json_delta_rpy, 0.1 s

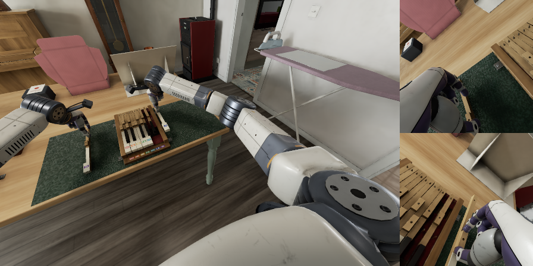R 750 -135 870, 2 0 -100, 100 -2 2, 16, tips 15 26 124, 15 68 125, 6 45 63, -10 42 56, -22 42 51. L 759 182 851, 1 -1 -100, -100 1 -1, 28, tips 15 -17 124, 15 -76 125, 6 -44 74, -10 -40 66, -21 -39 59. Base. Camera 120 -40 1299, 60 -34 -72, -49 -87 0

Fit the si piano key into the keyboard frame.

{"right": {"position": {"x": 0.1, "y": 15.7, "z": -0.7}, "grip": 0.01}, "left": {"position": {"x": 0.6, "y": 8.1, "z": -10.3}}}
